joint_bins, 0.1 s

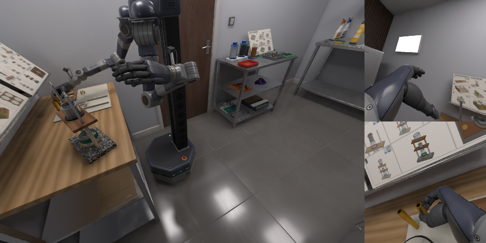R joints 49 46 -76 60 98 -22 12, 668 -185 954, 30 81 -50, 94 -35 0, 12, tips 15 32 124, 24 59 125, 7 59 125, -10 40 63, -21 40 57. L joints 60 16 52 113 96 -101 -9, 240 475 1221, 92 -28 -26, -38 -63 -68, 96, tips 15 12 123, 21 -106 124, 4 -106 125, -13 -107 122, -28 -104 102. Torso joints 684. Base. Camera 272 955 1385, -32 -71 -62, -89 45 -5

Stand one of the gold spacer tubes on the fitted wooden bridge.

129 131 126 131 125 128 135 0 128 128 128 128 128 128 128 128 128 128 128 128 128 128 127 128 128 128 128 128 128 128 255 128 128 128 128 128 128 128 128 128 128 128 128 128 128 128 128 128 128 128
